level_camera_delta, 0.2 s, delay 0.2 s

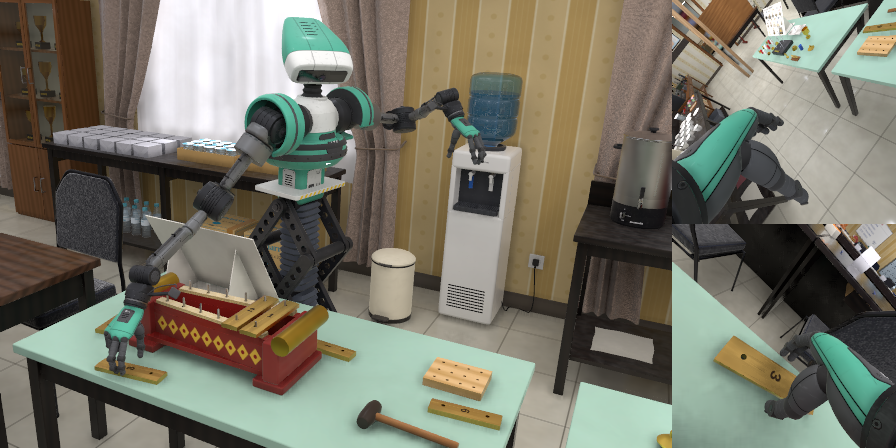R -496 834 1398, 1 100 -1, -32 0 -95, 71, tips 15 4 124, 24 89 125, 6 90 125, -10 41 66, -21 39 60. L 450 415 2092, 0 100 1, -65 -1 76, 96, tips 15 12 123, 21 -106 124, 4 -106 125, -13 -107 122, -28 -104 102. Base. Camera 867, 1 30 95, 100 -4 0

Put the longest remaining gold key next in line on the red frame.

R500510499500500500501t500500500i500500500m500500500r500500499l499500500 L500500500 B500500500
